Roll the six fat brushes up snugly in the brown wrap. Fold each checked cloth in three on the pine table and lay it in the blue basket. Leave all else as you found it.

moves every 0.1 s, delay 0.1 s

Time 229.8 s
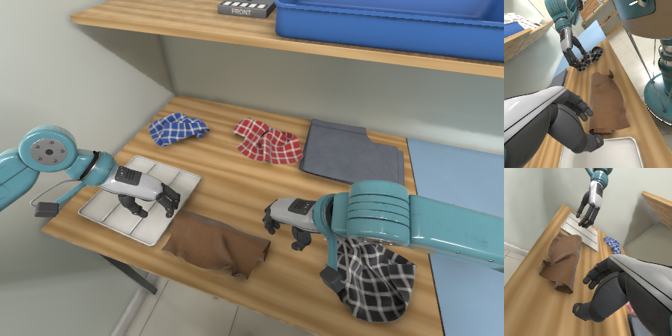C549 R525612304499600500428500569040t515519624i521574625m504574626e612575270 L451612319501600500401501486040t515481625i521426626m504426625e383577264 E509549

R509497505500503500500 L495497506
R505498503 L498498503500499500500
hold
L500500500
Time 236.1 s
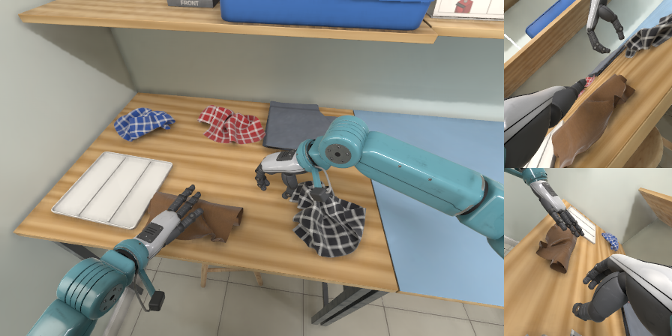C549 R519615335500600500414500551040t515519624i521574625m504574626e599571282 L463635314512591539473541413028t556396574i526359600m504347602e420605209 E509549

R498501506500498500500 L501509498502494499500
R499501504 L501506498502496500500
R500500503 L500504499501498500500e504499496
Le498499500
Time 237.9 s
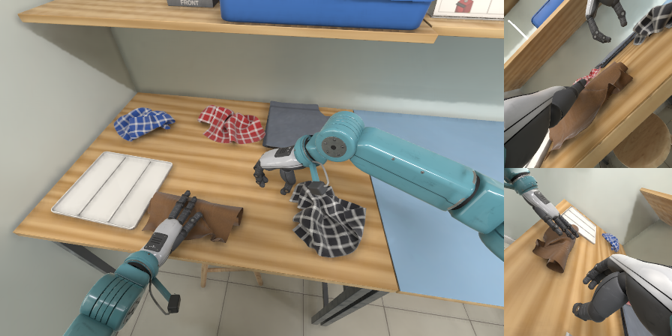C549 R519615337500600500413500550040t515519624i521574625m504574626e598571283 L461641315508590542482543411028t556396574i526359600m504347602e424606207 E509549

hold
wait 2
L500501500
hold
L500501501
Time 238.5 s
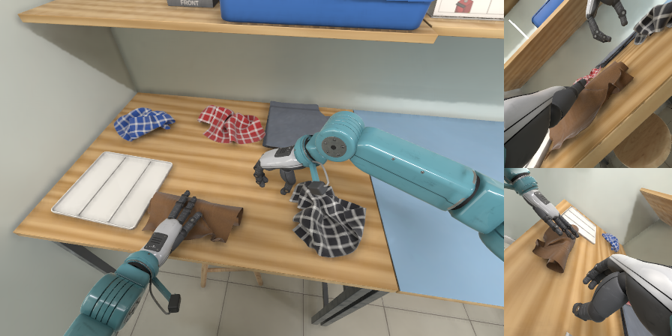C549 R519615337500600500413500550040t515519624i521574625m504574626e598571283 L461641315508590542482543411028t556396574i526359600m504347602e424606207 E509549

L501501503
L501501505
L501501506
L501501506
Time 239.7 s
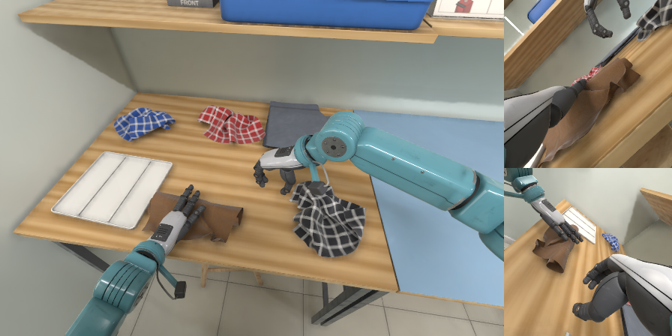C549 R519615337500600500413500550040t515519624i521574625m504574626e598571283 L463643322508590542482543411028t556396574i526359600m504347602e425609214 E509549

L501501505
L501501505
L501501506
L501501506
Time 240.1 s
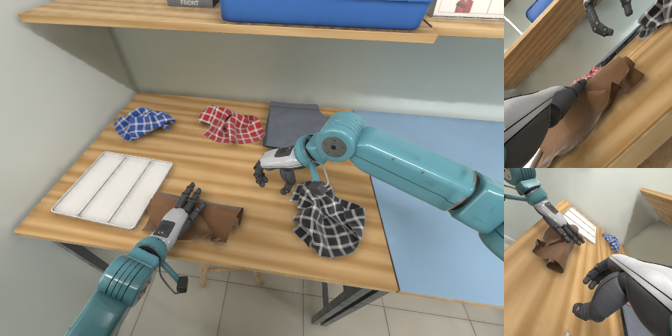C549 R519615337500600500413500550040t515519624i521574625m504574626e598571283 L463643325508590542482543411028t556396574i526359600m504347602e426610217 E509549

L501502505
L501502505
L501501506
L501501506
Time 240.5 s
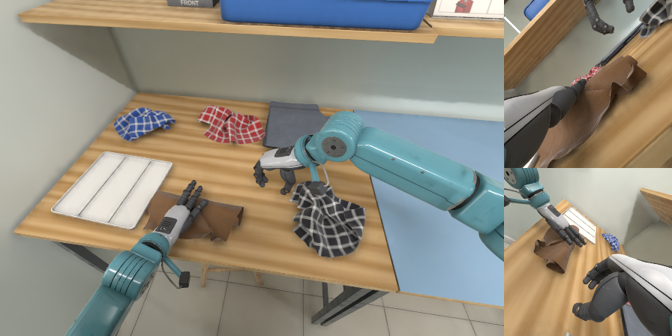C549 R519615337500600500413500550040t515519624i521574625m504574626e598571283 L463644327508590542482543411028t556396574i526359600m504347602e426611219 E509549

L500501506
L500501506
L501502506
L501502504t501500500
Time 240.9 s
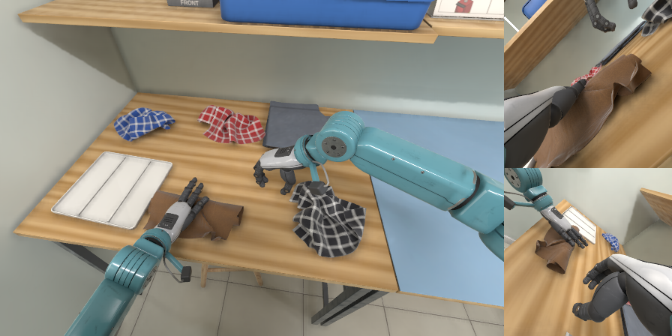C549 R519615337500600500413500550040t515519624i521574625m504574626e598571283 L464644330508590542482543411028t556396574i526359600m504347602e426612221 E509549

hold
Lt501501500
Lt497499500
hold
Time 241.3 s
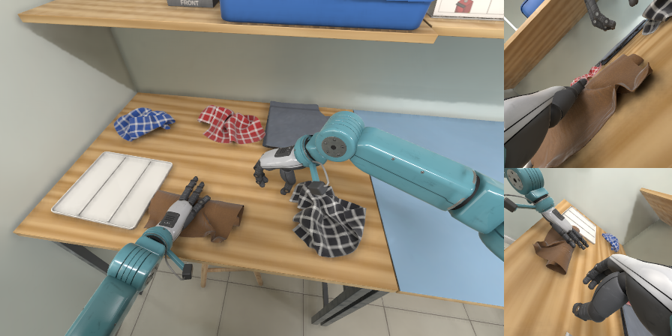C549 R519615337500600500413500550040t515519624i521574625m504574626e598571283 L464644330508590542482543411029t558397574i526359600m504347602e426612222 E509549

L500500502t495498500
L501501504t501500500
L501501505
L501501505
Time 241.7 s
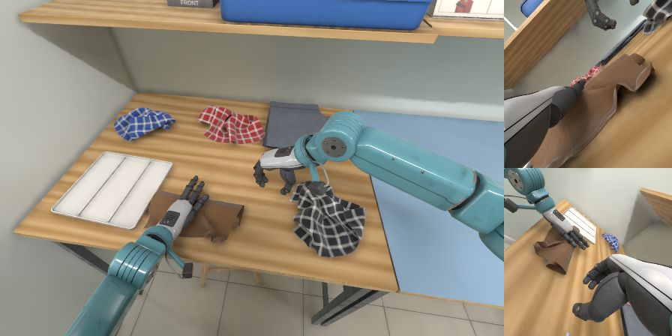C549 R519615337500600500413500550040t515519624i521574625m504574626e598571283 L464645331508590542482543411028t555395574i526359600m504347602e427612223 E509549

L501501506t501501500
L501501506
L501501506t500500501
L501501505
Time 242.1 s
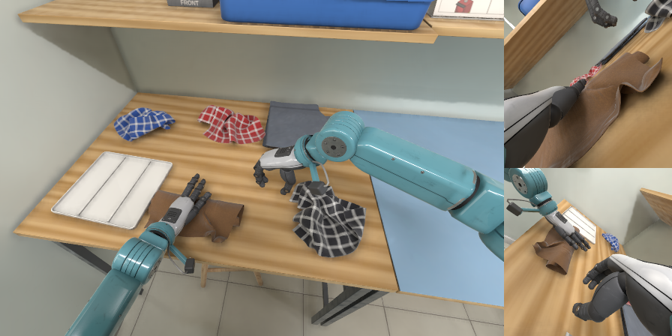C549 R519615337500600500413500550040t515519624i521574625m504574626e598571283 L464645334508590542482543411029t556396574i526359600m504347602e427613226 E509549

L501501505
L501501506
L501501506
L501501506
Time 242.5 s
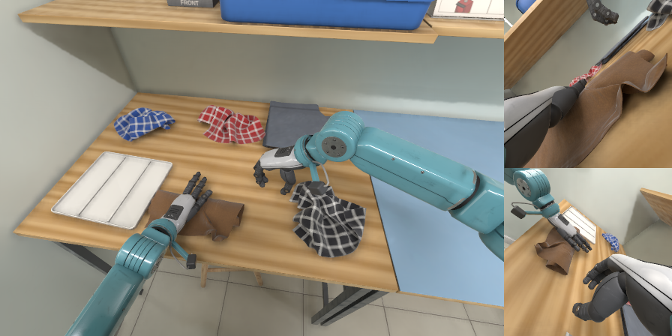C549 R519615337500600500413500550040t515519624i521574625m504574626e598571283 L465645336508590542482543411029t556396575i526359600m504347602e428614228 E509549

L501501506
L501501506
L501501506
L501501505
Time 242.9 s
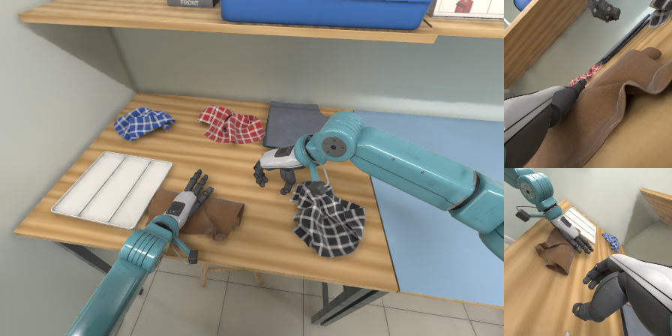C549 R519615337500600500413500550040t515519624i521574625m504574626e598571283 L465646339508590542482543411029t556396575i526359600m504347602e428614231 E509549

L501501505
L501501506t500500499
L501501506
L501501506
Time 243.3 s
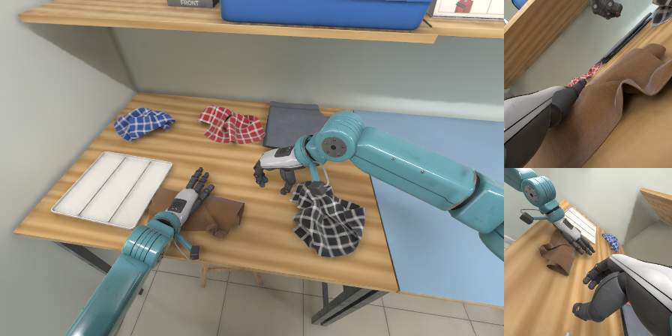C549 R519615337500600500413500550040t515519624i521574625m504574626e598571283 L466646341508590542482543411028t555396574i526359600m504347602e429615233 E509549

hold
L500501502
hold
hold
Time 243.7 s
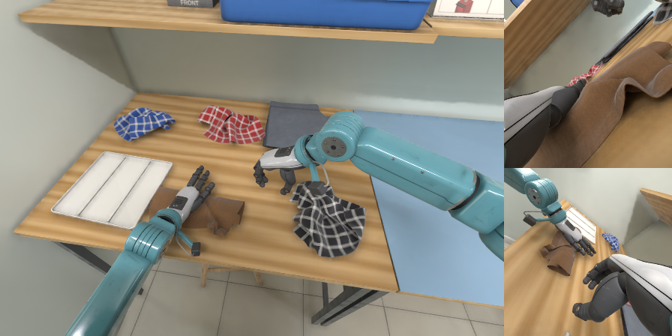C549 R519615337500600500413500550040t515519624i521574625m504574626e598571283 L466646342508590542482543411029t555396574i526359600m504347602e429615234 E509549

hold
hold
Lt500500501
hold
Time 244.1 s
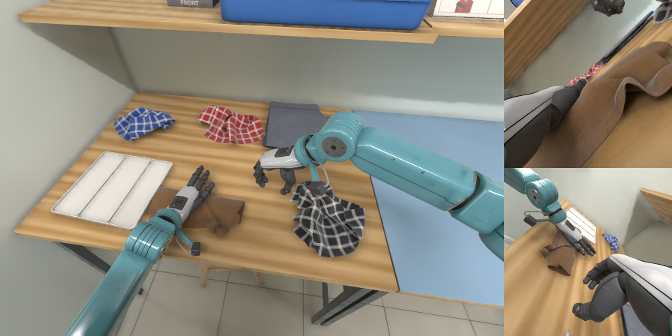C549 R519615337500600500413500550040t515519624i521574625m504574626e598571283 L466646342508590542482543411029t556396574i526359600m504347602e429615234 E509549

hold
Lt499500500
hold
hold
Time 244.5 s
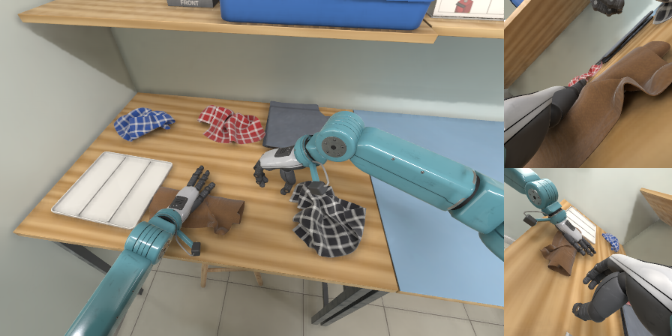C549 R519615337500600500413500550040t515519624i521574625m504574626e598571283 L466646342508590542482543411028t555396575i526359600m504347602e429615234 E509549

hold
hold
hold
L500496500
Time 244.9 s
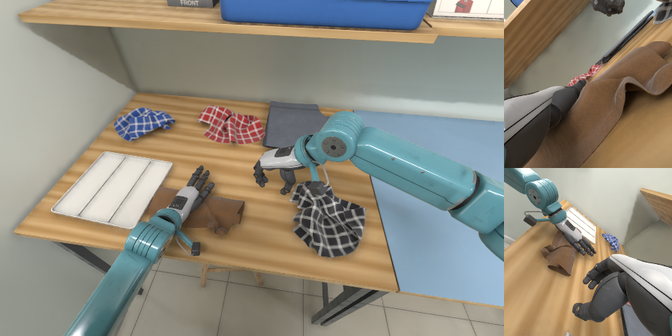C549 R519615337500600500413500550040t515519624i521574625m504574626e598571283 L466646342508590542482543411029t555396574i526359600m504347602e429615234 E509549

L500491501
L499485501500501500500t500499500
L498481500499501500500
L495478500498503501500t501500500
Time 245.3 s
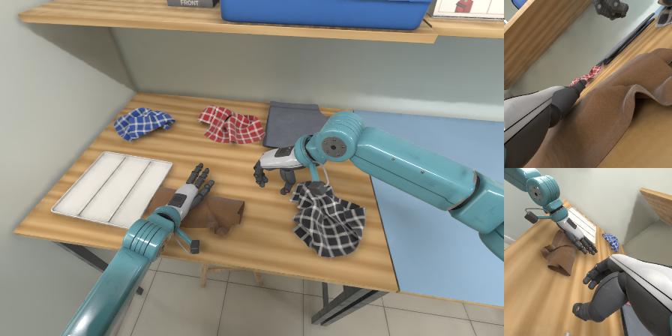C549 R519615337500600500413500550040t515519624i521574625m504574626e598571283 L465641342509591541481542411028t555396574i526359600m504347602e427614235 E509549

L491477500498505501500
L487479500497507501500
L485482499496508502500
L484483499495509502500t499500500
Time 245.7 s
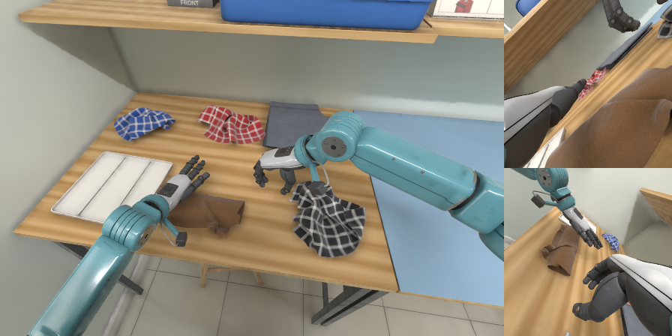C549 R519615337500600500413500550040t515519624i521574625m504574626e598571283 L461633342510592537474538411029t556396574i526359600m504347602e414610241 E509549

L483483500495510502500
L482484500494511502500
L483484499494510502500
L484485499495509501500
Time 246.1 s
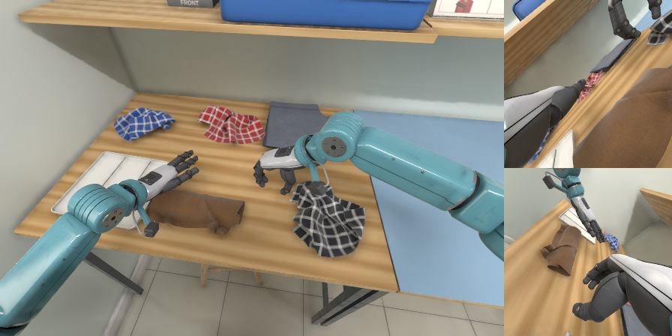C549 R519615337500600500413500550040t515519624i521574625m504574626e598571283 L454626341512595528459530414029t555396574i526359600m504347602e398599248 E509549

L486487499496508501500
L490491500497506501500
L494494500498504501500
L497497500
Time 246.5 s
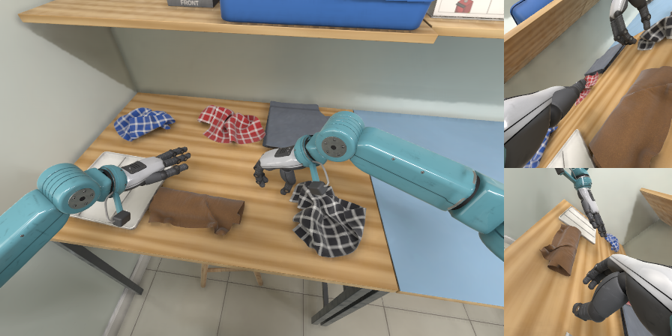C549 R519615337500600500413500550040t515519624i521574625m504574626e598571283 L449621341513597521450525417029t555396574i526359600m504347602e390591252 E509549

hold
L499500500
hold
Lt501500500i500501500
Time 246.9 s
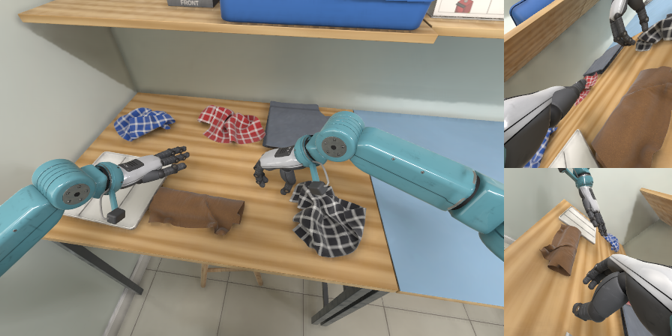C549 R519615337500600500413500550040t515519624i521574625m504574626e598571283 L448620341513597521449525417029t555396574i526359600m504347602e390591252 E509549

Lt511508504i499505505m500502502
Lt523533521i498515513m500511510
Lt514562538i496522516m500526518
Lt480585545i496523514m500538519
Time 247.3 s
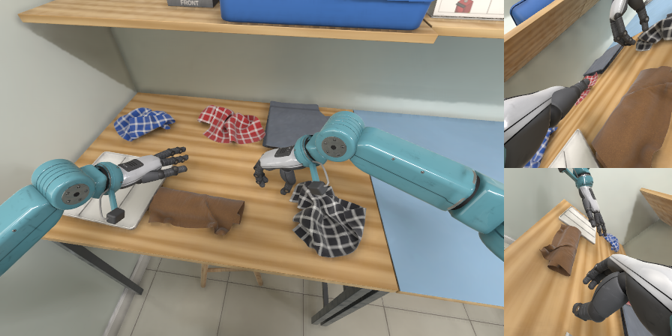C549 R519615337500600500413500550040t515519624i521574625m504574626e598571283 L448620341513597521449525417042t576425593i524376615m504359613e390591252 E509549

Lt441586530i497518509m500535512
Lt449557512m500521505
Lt466530499i500503501
Lt486511497
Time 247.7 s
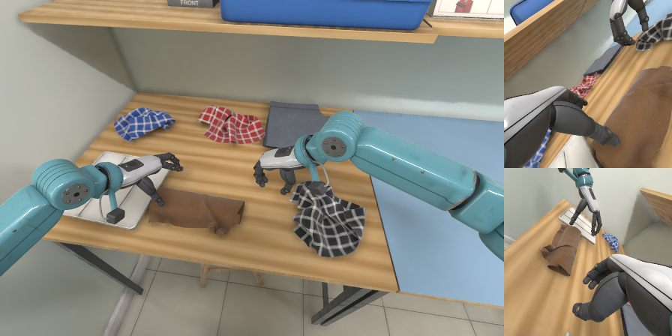C549 R519615337500600500413500550040t515519624i521574625m504574626e598571283 L448620341513597521449525417096t525505625i521395624m504392625e390591252 E509549

Rt500502500i500498500m500498500 Lt493498500i500503501m500504500
R498500498500499500500t501505500i500497500 L500500499499502500500t497490500i500507500m500509500
R496500497t500502500i500498500 L500500498499504501500t499485501i500510500m500513500
R493501495500498500500t500505499i500497499m500498499 L499499497499506502500t500487500i500510499m500513500
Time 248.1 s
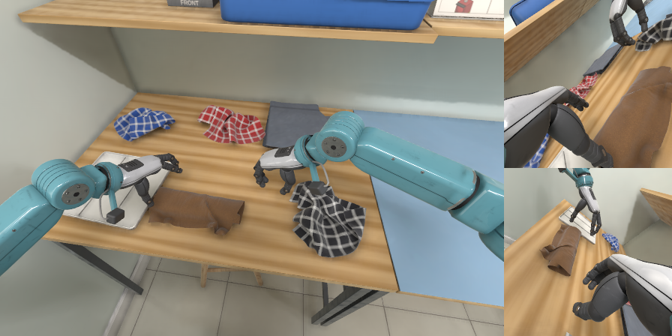C549 R518615336500600500413500549035t515522624i521572625m504573625e598571284 L448620340513597520448524418087t515503624i521403626m504399625e389590252 E509549

R490501493500497500500t500499500i500501500m500500499 L499499495499508502500t500488500i500510499m500512500
R488501491500497500500i500501500m500501500 L499499494498511502500t500489500i500512500m500512500
R487501490500497500500m500501501 L500499494497512503500t500488500i500513500m500512500
R486501490500497500500 L500498494497512503500t500489500i500513500m500512500
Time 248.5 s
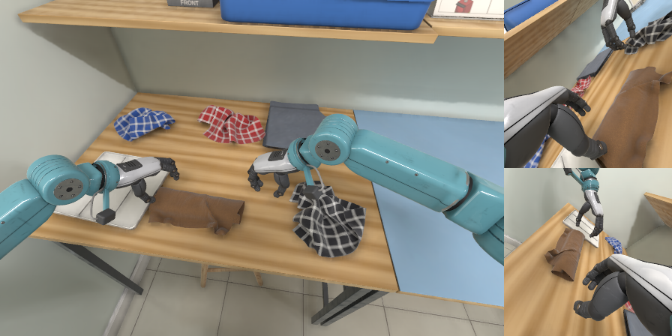C549 R514616333500600500411500546035t515522624i521572625m504572625e596572284 L448620338512598516436520426057t515488624i521417625m504415625e385584255 E509549

R486500489500497500500 L499498493498512503500t500501500i500501500m500501500
R486500489500496500500 L499498493498513503500t500496500i500503500m500502500
R487501490500496500500 L499499493497513503500t500501500m500502500
R486501490500497500500 L499499493497512503500t500496500i500505500m500505500
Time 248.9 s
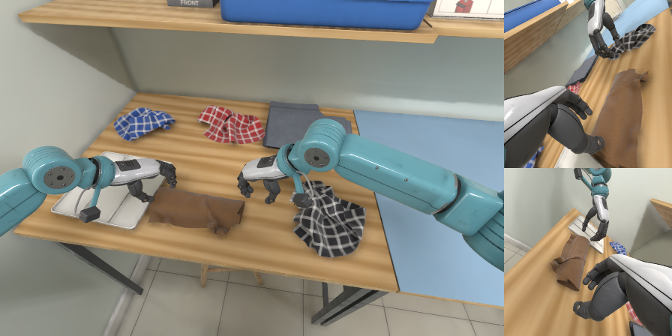C549 R507616328500600500408500540036t515522624i521572625m504573626e593573285 L448619335509599510421514440043t515482625i521425625m504423625e382579258 E509549

R486501490500497500500 L499498493498512503500t500497500m500505500
R486501490500496500500 L500499493498513503500t500494499i500503500m500501500
R486501490500496500500 L500499494497512504500t501486497i500508498m500503499
R487501490500497500500 L499499493497512504500t500498500i500501500m500501500
